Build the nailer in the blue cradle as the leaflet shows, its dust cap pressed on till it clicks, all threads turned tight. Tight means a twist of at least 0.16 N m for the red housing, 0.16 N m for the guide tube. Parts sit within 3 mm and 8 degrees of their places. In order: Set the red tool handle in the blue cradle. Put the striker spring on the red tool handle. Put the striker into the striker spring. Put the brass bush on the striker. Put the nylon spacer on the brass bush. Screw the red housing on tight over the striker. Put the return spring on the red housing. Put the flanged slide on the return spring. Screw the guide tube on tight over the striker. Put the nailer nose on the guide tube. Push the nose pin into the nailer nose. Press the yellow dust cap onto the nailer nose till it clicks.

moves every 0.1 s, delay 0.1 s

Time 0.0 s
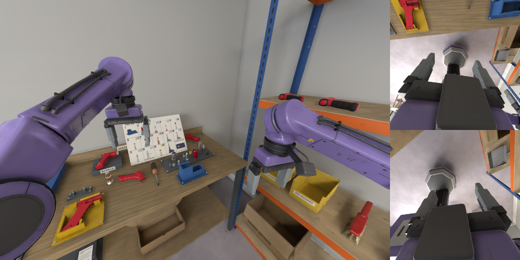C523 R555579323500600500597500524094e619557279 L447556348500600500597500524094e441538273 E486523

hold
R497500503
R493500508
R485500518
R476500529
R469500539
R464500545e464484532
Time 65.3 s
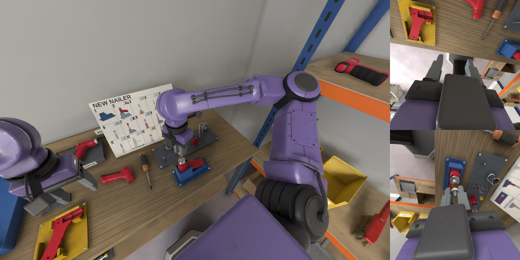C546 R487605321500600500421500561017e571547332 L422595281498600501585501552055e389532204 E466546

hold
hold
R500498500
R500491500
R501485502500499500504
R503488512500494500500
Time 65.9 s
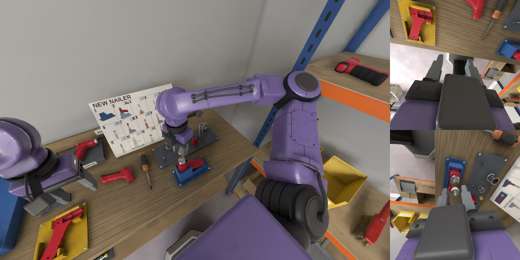C546 R487604321500600500421500561031e571547332 L422595281498600501585501552055e389532204 E466546

R507498523500488500505
R510512536500482500500
R513524543500479500504e513529506
R513531546500477500500
R513534546500477500505
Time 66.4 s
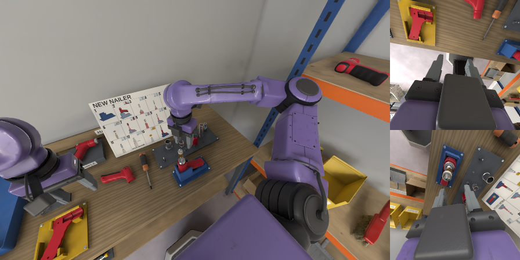C546 R491606333500600500410500544044e574551332 L422595281498600501586501552055e389532204 E466546

R513535546500476500500
R513535545500476500500
R513535545501476500500
R513534546501476500500
R513534546501476500500
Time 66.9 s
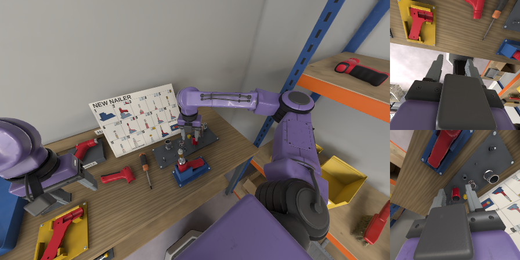C546 R496621353500600499400500510049e578563334 L422595281498600501586501552055e389532204 E466546

R513532545501477500500
R511526538501481500500
R508519529501486501500
R504510516501492501500
hold
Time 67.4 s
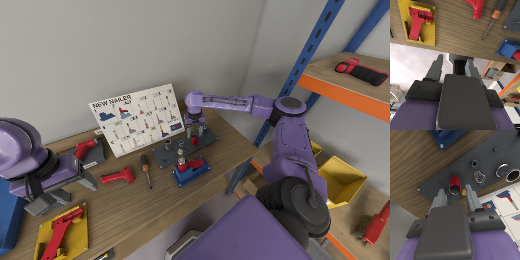C546 R501633369500600500402500481049e577568335 L422595281498600501585501552055e389532204 E466546

hold
R500500500
R500500500500500500500
hold
R500501500
R499506500
R499513500e497509502
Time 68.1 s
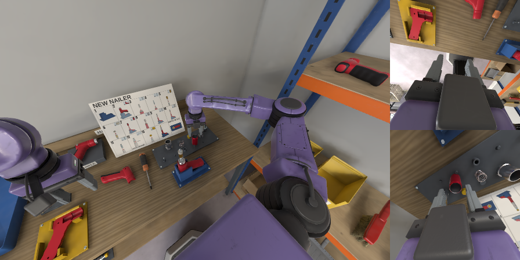C546 R501633370500600500402500479049e577569335 L422595281498600501585501552055e389532204 E466546

R499524500
R499531500
R500530500
R500524499
R500514499500500500500
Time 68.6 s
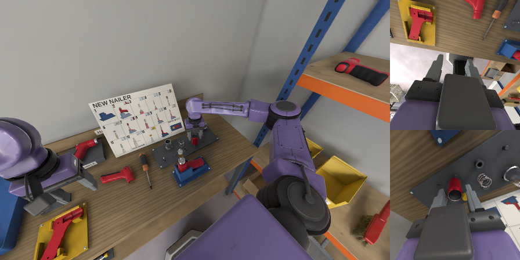C546 R501643370500600500402500479049e576573336 L422595281498600501586501552055e389532204 E466546

R500507500500499500460
R500502500500500500460
R500500500500500500467
hold
R500499500
R500493500500498500500
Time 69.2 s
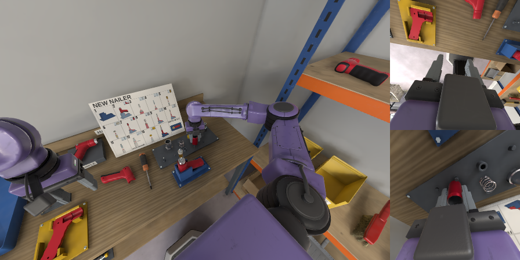C546 R501646370500600500402500479033e576574336 L422595281498600501586501552055e389532204 E466546

R500485499500495500500
R498469495500486500500
R497456489500477500500
R495446482500470500500
R493444475500467500500e505488497
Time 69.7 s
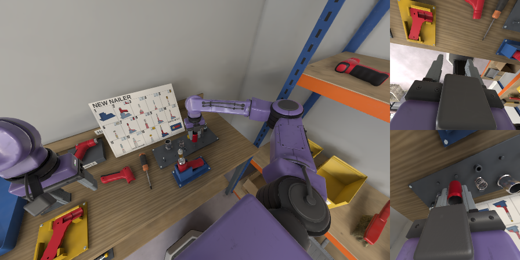C546 R500635368500600500407500462033e577571335 L422595281498600501585501552055e389532204 E466546

R492445469500465499500
R490447466500465499500
R489449462499464499500
R488451460499464500500
R488453456499464500500
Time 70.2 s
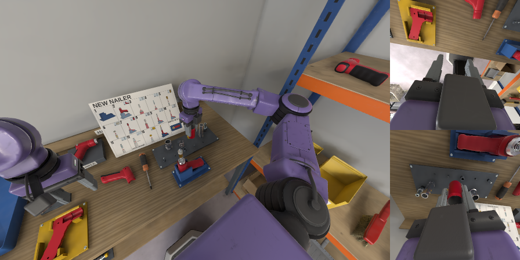C546 R497613355500600500438500422033e578565334 L422595281498600501585501552055e389532204 E466546

R488455455500465500500
R487458452500465500500
R486462451499465499500
R485468449499465499500e482483502
R485475450499468499500e480487503
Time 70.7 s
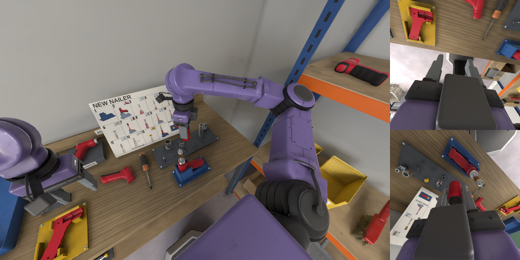C546 R491595335500600501485501401033e574557334 L422595281498600501585501552055e389532205 E466546

R488487459499474500500
R492498471499482500500
R496504485499490500500
R499503494
hold
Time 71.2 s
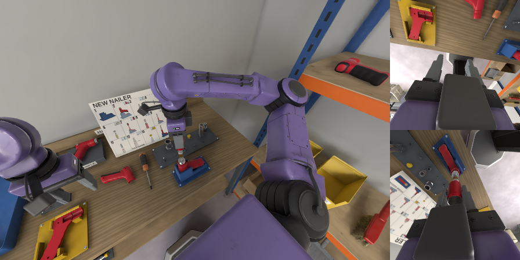C546 R487591321500600500516500401033e568553335 L422595281498600501586501552055e389532205 E466546

R500500499
hold
hold
hold
R500508500
R499516500
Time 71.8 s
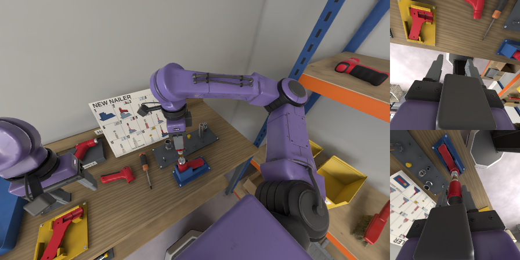C546 R487591321500600500516500401033e568554335 L422595281498600501586501552055e389532204 E466546

R499528499
R499535500
R500539500
R501538500
R501532500
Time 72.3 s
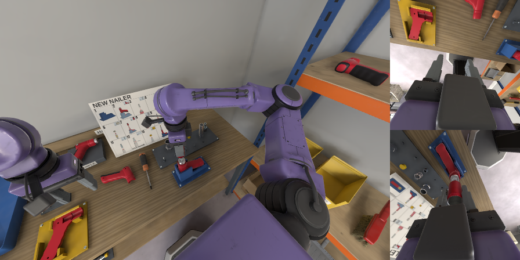C546 R487604321501600500516500401033e568559336 L422595281498600501586501552055e389532204 E466546

R500525499
R500518500
R500514499e501512502
R500509500e500508501
hold
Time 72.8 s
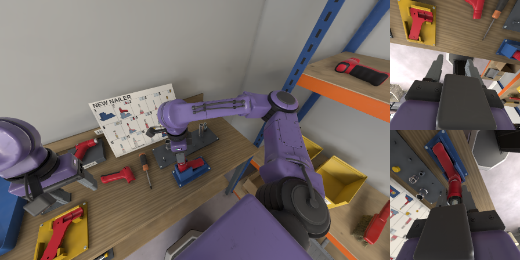C546 R487614321500600500516500401033e569564337 L422595281498600501585501552055e389532204 E466546

hold
hold
hold
R500501500500524500500
R500501500500549500500
R500501500500569500500e501485497
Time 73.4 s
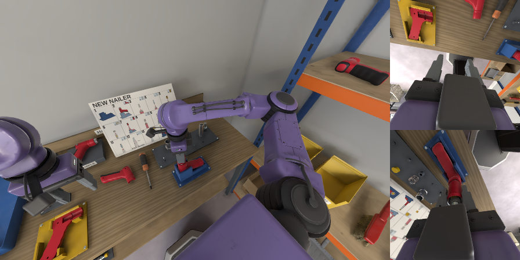C546 R487614321500600500512500401033e569565337 L422594281498600501586501552055e389532204 E466546

R500501500500575500500
R500501500500576500500e501486497
R500501500500576500500
R500501500500576500500
R500501500500575500500e501483495
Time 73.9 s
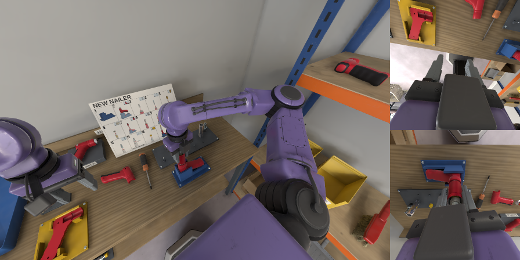C546 R487614321500600500419500441033e570558336 L422595281498600501585501552055e389532205 E466546

R500501500500575500500
R500501500500575500500e500484495
R500501499500576500500
R500501499500576500500e498481493
R500501499500576500500
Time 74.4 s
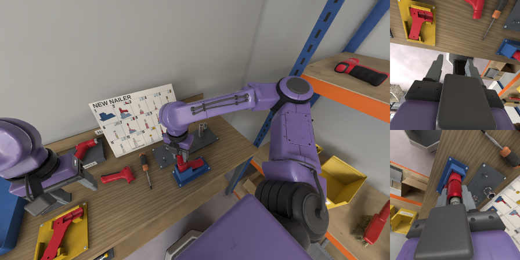C546 R487614321500600500411500546033e570551334 L422595281498600501585501552055e389532205 E466546

R500501500500576500500e497481492
R499501500500576500500
R499501500500575500500e496480491
R499501500500575500500
R499501500500575500500e495477487
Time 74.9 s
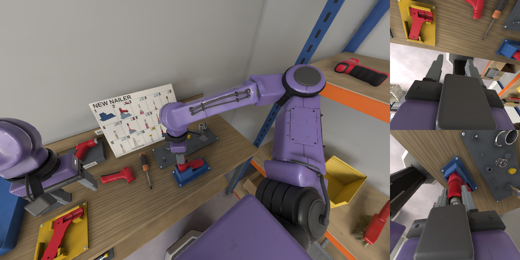C546 R487614321500600500492500600033e569542330 L422595281498600501585501552055e389532205 E466546

R499501500500576500500
R499501500500576500500e493474484
R499501500500576500500
R499501500500575500500e490473481
R499501500500575500500
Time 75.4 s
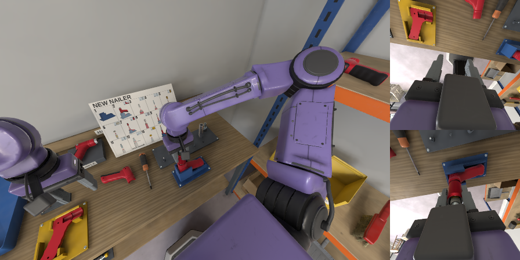C546 R487614321500600500591500542033e566530323 L422595281498600501585501552055e389532205 E466546

R500501500500576500500e486471475
R500501500500576500500
R500501501500572500500e483473471
R500501501500551500500
hold
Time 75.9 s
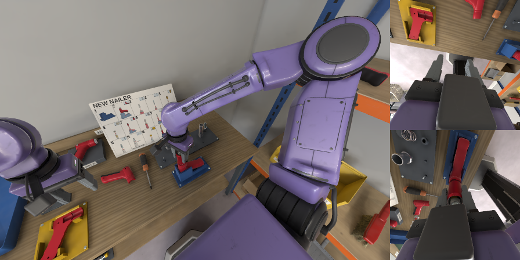C546 R487615321500600500578500437033e559518312 L422595281498600501585501552055e389532205 E466546

hold
hold
hold
R500500500500500500500
hold
hold
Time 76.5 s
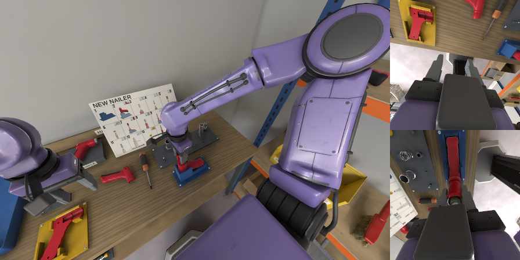C546 R487614321500600500561500420033e558515309 L422595281498600501586501552055e389532205 E466546

hold
R500500500500499500510
R500500500500499500507
R500500500500498500500
R500500500501479500500
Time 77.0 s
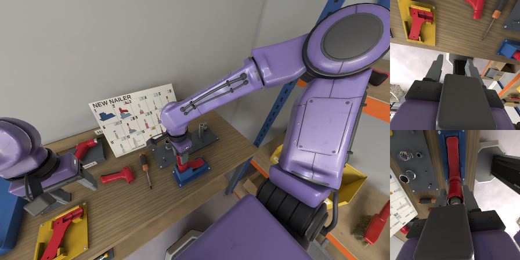C546 R487614321500600500561500421040e558515309 L422595281498600501585501552055e389532204 E466546

R500500500501455500500e512517520
R500501500500435500500
R501501500500427500500e518531531
R501501501500425500500
R500500500500425500500e515532526
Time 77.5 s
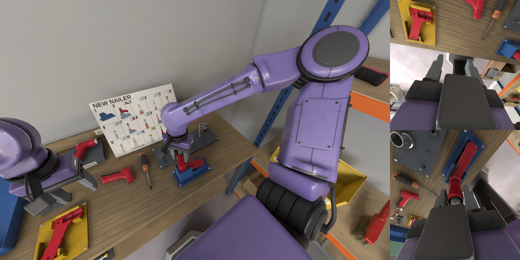C546 R487615321500600500598500482040e562522316 L422595281498600501585501552055e389532204 E466546

R500500500500425500500
R500500500500425500500e510531521
R500500500500425500500
R500500500500425500500e506528516
R500500500500425500500
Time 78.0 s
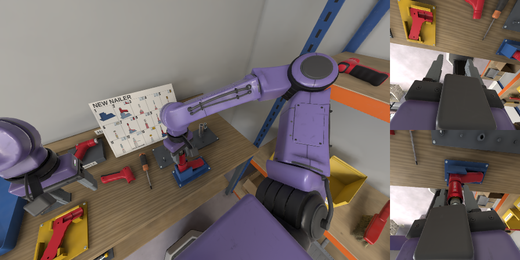C546 R487615321500600500560500580040e568535326 L422595281498600501586501552055e389532204 E466546

R500500500500425500500e504526513
R500500500500425500500
R500500500500424500500
R500500500500424500500e502520509
R500500500500424500500
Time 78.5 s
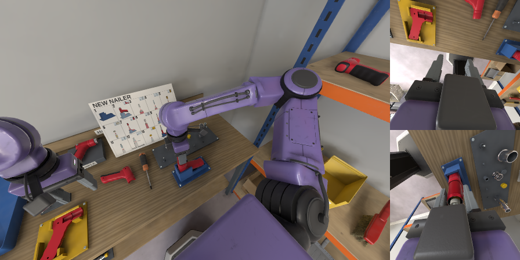C546 R487614321500600499465500594040e569545331 L422595281498600501586501552055e389532204 E466546

R500500500500425500500e501523509
R500500500500425500500
R500500500500425500500
R500500500500425500500
R500500500500424500500e500520506
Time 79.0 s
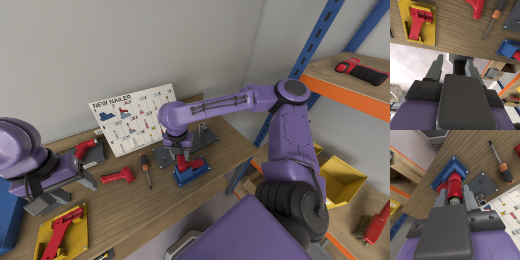C546 R487614321501600500400501499040e570554335 L422595281498600501586501552055e389532204 E466546

R500500500500424501500
R500500500500424501500
R501500500500427500500
R500500499500445500500
R500500499500469500500
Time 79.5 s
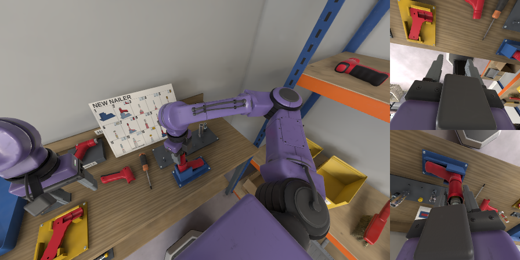C546 R487614321500600500456500410040e570561337 L422595281498600501585501552055e389532204 E466546

hold
hold
R500500500500500500500
R500500500500500500460
hold
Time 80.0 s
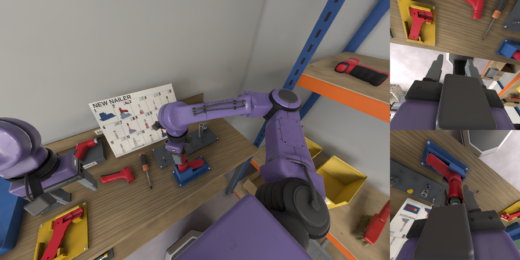C546 R487614321500600500472500404039e569562337 L422595281498600501585501552055e389532204 E466546

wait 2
R500500500500502500500
R500500500500520500500e500500500
R500500500500544500500
R500500500500564500500
R500500500500573500500
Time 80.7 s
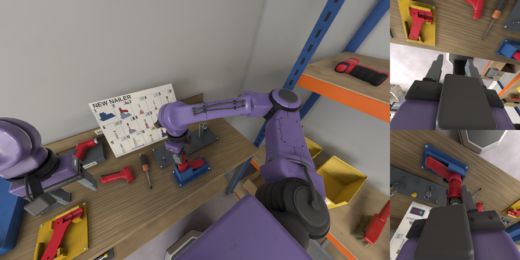C546 R487614321500600500454500411033e570562337 L422595281498600501586501552055e389532205 E466546

R500500500500575500500e501484496
R500500500500576500500
R500500500500576500500
R500500500500576500500e499482494
R500500500500576500500
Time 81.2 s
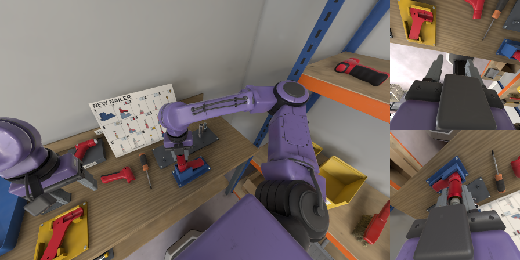C546 R487615321500600500400500500033e570554335 L422595281498600501585501552055e389532204 E466546

R500500500500575500500
R500500500500575500500e499481493
R500500500500575500500
R500500500500576500500e498481492
R500500500500576500500
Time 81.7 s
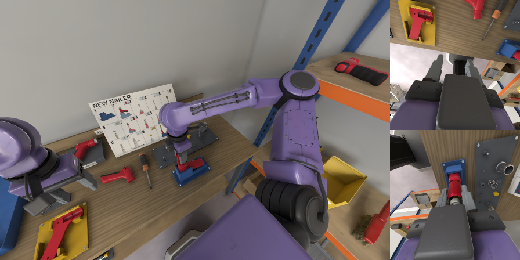C546 R487615321500600500455500589033e569546332 L422595281498600501586501552055e389532205 E466546

R500500500500576500500e496478489
R500500500500575500500
R500500500500575500500e494476486
R500500500500576500500
R500500500500576500500e492474483
